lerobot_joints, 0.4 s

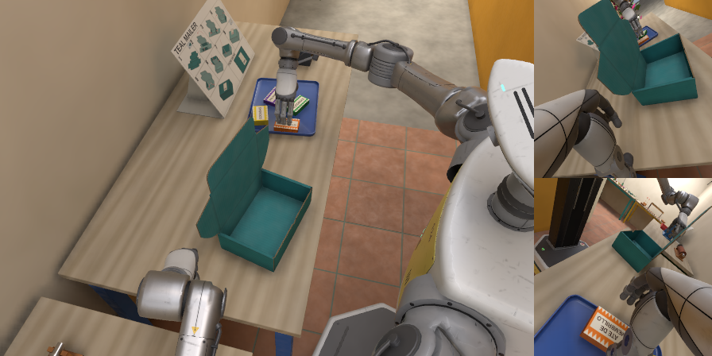R joints 54 56 -43 54 109 -98 -103, 643 -461 79, 0 1 -100, -33 95 1, 73, tips 11 7 134, 25 96 135, 6 96 135, -11 97 131. L joints 36 67 -44 132 64 -58 14, 533 205 139, 0 0 -100, -59 81 0, 28, tips 15 -20 122, 16 -82 124, 7 -47 80, -11 -44 71. Torso joints 714. Base. Camera 194 414 957, 33 -53 -78, -87 -50 -3
{"right_j1.pos": 54.1, "right_j2.pos": 55.8, "right_j3.pos": -43.3, "right_j4.pos": 53.8, "right_j5.pos": 108.8, "right_j6.pos": -98.2, "right_j7.pos": -103.3, "right_grip.pos": 71, "right_thumb_x.pos": 11.4, "right_thumb_y.pos": 6.6, "right_thumb_z.pos": 133.8, "right_index_x.pos": 24.6, "right_index_y.pos": 96.0, "right_index_z.pos": 135.2, "right_middle_x.pos": 6.4, "right_middle_y.pos": 95.7, "right_middle_z.pos": 135.2, "right_ring_x.pos": -11.2, "right_ring_y.pos": 96.5, "right_ring_z.pos": 131.3, "left_j1.pos": 36.0, "left_j2.pos": 67.2, "left_j3.pos": -44.1, "left_j4.pos": 132.3, "left_j5.pos": 63.9, "left_j6.pos": -58.2, "left_j7.pos": 14.4, "left_grip.pos": 27, "left_thumb_x.pos": 14.7, "left_thumb_y.pos": -20.0, "left_thumb_z.pos": 122.3, "left_index_x.pos": 16.4, "left_index_y.pos": -81.6, "left_index_z.pos": 123.6, "left_middle_x.pos": 6.7, "left_middle_y.pos": -47.3, "left_middle_z.pos": 79.8, "left_ring_x.pos": -10.7, "left_ring_y.pos": -43.7, "left_ring_z.pos": 70.8, "t1.pos": 713.8, "forward.pos": 0.0, "left.pos": 0.0, "turn_left.pos": 0.0}

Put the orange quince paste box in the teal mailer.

{"right_j1.pos": 53.6, "right_j2.pos": 53.7, "right_j3.pos": -43.7, "right_j4.pos": 50.7, "right_j5.pos": 106.8, "right_j6.pos": -97.3, "right_j7.pos": -106.1, "right_grip.pos": 70, "right_thumb_x.pos": 11.4, "right_thumb_y.pos": 6.7, "right_thumb_z.pos": 133.8, "right_index_x.pos": 24.6, "right_index_y.pos": 95.9, "right_index_z.pos": 135.2, "right_middle_x.pos": 6.5, "right_middle_y.pos": 95.6, "right_middle_z.pos": 135.2, "right_ring_x.pos": -11.2, "right_ring_y.pos": 96.1, "right_ring_z.pos": 131.3, "left_j1.pos": 36.1, "left_j2.pos": 67.2, "left_j3.pos": -44.1, "left_j4.pos": 132.2, "left_j5.pos": 64.0, "left_j6.pos": -58.2, "left_j7.pos": 14.3, "left_grip.pos": 28, "left_thumb_x.pos": 14.6, "left_thumb_y.pos": -19.3, "left_thumb_z.pos": 122.5, "left_index_x.pos": 16.3, "left_index_y.pos": -81.8, "left_index_z.pos": 123.6, "left_middle_x.pos": 6.7, "left_middle_y.pos": -47.3, "left_middle_z.pos": 79.9, "left_ring_x.pos": -10.7, "left_ring_y.pos": -43.7, "left_ring_z.pos": 70.2, "t1.pos": 713.8, "forward.pos": -0.1, "left.pos": 0.0, "turn_left.pos": 0.0}
